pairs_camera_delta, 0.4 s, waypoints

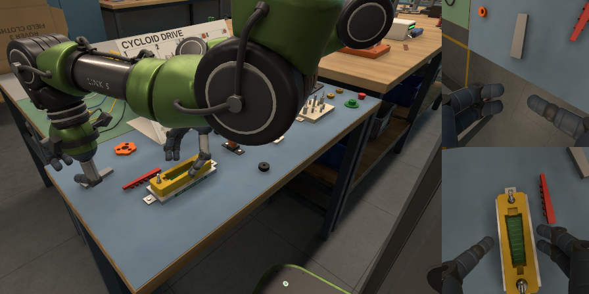R -88 35 643, -35 90 27, -67 -44 60, 57, tips 0 -38 146, 12 37 147, -12 36 146. L -304 54 566, -41 63 66, 76 64 -13, 27, tips 0 23 129, 12 -22 131, -12 -22 131. Base. Camera 449, 0 -83 -56

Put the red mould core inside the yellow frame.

R: position x=+51 y=-87 z=+41 rotation rx=+3.1 ry=+20.7 rz=+17.6 grip=+1 thumb thumb_x=+0 thumb_y=+1 thumb_z=+0 index index_x=+0 index_y=+0 index_z=+0 middle middle_x=+0 middle_y=+1 middle_z=+1 | L: position x=+89 y=-26 z=+45 rotation rx=-2.2 ry=+13.4 rz=+4.5 grip=+1 thumb thumb_x=+0 thumb_y=+0 thumb_z=+0 index index_x=+0 index_y=+0 index_z=+0 middle middle_x=+0 middle_y=+0 middle_z=+0 | base forward=+0 left=+0 turn_left=+0.0
